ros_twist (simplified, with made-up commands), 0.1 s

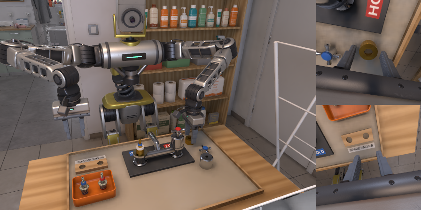R 427 -301 995, 0 0 -100, -1 -100 0, 36. L 427 160 880, 0 0 -100, -100 6 0, 55. Base. Camera 1138 -274 1437, -84 33 -44, 35 94 2

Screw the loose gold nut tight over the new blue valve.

right_twist: {linear: {x: 0.000, y: 0.000, z: 0.000}, angular: {x: 0.00, y: 0.00, z: 0.00}}
right_gripper: {position: 0.036}
left_twist: {linear: {x: -0.001, y: 0.000, z: -0.068}, angular: {x: 0.00, y: 0.00, z: 0.00}}
left_gripper: {position: 0.055}
cmd_vel: {linear: {x: 0.000, y: 0.000}, angular: {z: 0.00}}
